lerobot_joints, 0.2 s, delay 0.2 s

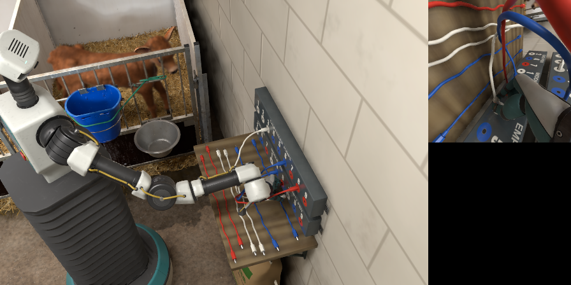R joints 37 43 51 63 -63 -118, 569 -594 80, 56 -44 -70, 38 89 -26, 2, tips 18 35 124, 15 59 126, 7 45 62, -10 43 56, -22 42 51. Torso joints 427. Base. Camera -127 -1137 1350, 40 54 -74, 76 -64 -5
{"j1.pos": 37.3, "j2.pos": 42.5, "j3.pos": 51.3, "j4.pos": 63.0, "j5.pos": -63.0, "j6.pos": -118.2, "grip.pos": 2, "thumb_x.pos": 17.7, "thumb_y.pos": 35.3, "thumb_z.pos": 124.4, "index_x.pos": 15.5, "index_y.pos": 59.3, "index_z.pos": 126.2, "middle_x.pos": 6.6, "middle_y.pos": 45.0, "middle_z.pos": 62.4, "ring_x.pos": -9.8, "ring_y.pos": 42.9, "ring_z.pos": 55.5, "little_x.pos": -21.9, "little_y.pos": 41.9, "little_z.pos": 50.6, "t1.pos": 426.8, "forward.pos": 0.0, "left.pos": 0.0, "turn_left.pos": 0.0}

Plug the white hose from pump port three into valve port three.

{"j1.pos": 44.4, "j2.pos": 40.8, "j3.pos": 41.7, "j4.pos": 61.0, "j5.pos": -62.9, "j6.pos": -123.6, "grip.pos": 0, "thumb_x.pos": 17.2, "thumb_y.pos": 57.5, "thumb_z.pos": 115.3, "index_x.pos": 20.5, "index_y.pos": 34.4, "index_z.pos": 115.2, "middle_x.pos": 6.6, "middle_y.pos": 45.1, "middle_z.pos": 62.4, "ring_x.pos": -9.9, "ring_y.pos": 42.4, "ring_z.pos": 55.5, "little_x.pos": -21.5, "little_y.pos": 41.7, "little_z.pos": 50.8, "t1.pos": 426.8, "forward.pos": -0.1, "left.pos": 0.1, "turn_left.pos": 0.0}
